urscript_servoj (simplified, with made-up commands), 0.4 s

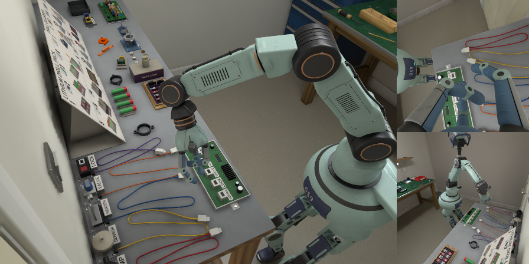R joints 22 29 83 31 83 8, 471 -67 176, -13 55 -83, 73 -51 -45, 39, tips 0 29 103, 23 13 147, -23 13 147. Torso joints 261. Base. Camera 672 410 901, -25 -64 -73, -94 33 3
servoj([0.3840, 0.4981, 1.4558, 0.5347, 1.4550, 0.1334])
rq_move(185)
set_thumb([0.000, 0.029, 0.103])
set_index([0.023, 0.013, 0.147])
set_middle([-0.023, 0.013, 0.147])
set_torso([0.261])
set_base([0.000, 0.000, 0.0000])

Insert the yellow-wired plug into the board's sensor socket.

servoj([0.2317, 0.7576, 1.1061, 0.3597, 1.6652, 0.2376])
rq_move(186)
set_index([0.024, 0.014, 0.147])
set_middle([-0.024, 0.014, 0.147])
